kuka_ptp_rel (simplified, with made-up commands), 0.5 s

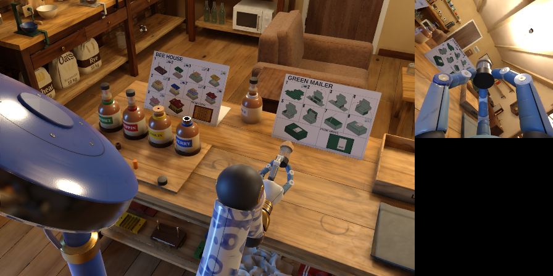R joints 0 23 1 139 1 -87 59, 593 -9 333, 96 0 26, -13 -87 47, 33, tips 0 -24 146, 20 13 145, -23 12 146. Torso joints 525. Base. Camera -329 -209 1118, 72 35 -60, 44 -90 0

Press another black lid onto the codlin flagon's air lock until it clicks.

PTP_REL {A1 0.06, A2 0.01, A3 -0.04, A4 -0.01, A5 -0.08, A6 0.01, A7 0.07}
GRIP(17.7)
SET_base({forward 3.1, left 21.2, turn_left 0.00})
